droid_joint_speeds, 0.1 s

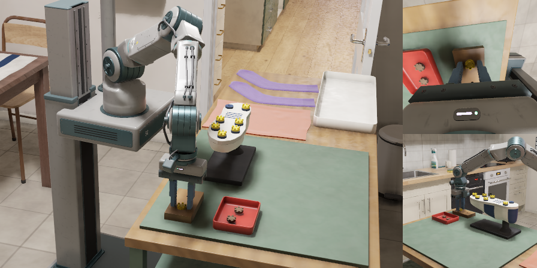R joints 30 55 -36 75 33 61 -164, 463 -479 926, 0 -1 -100, -100 -8 0, 32. Torso joints 547. Base. Camera 940 -1707 1712, -30 86 -41, 94 35 4

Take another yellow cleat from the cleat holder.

[0.00, 0.00, 0.00, 0.00, 0.00, 0.00, 0.00, 1.00, 0.000, 0.000, 0.000, 0.00]
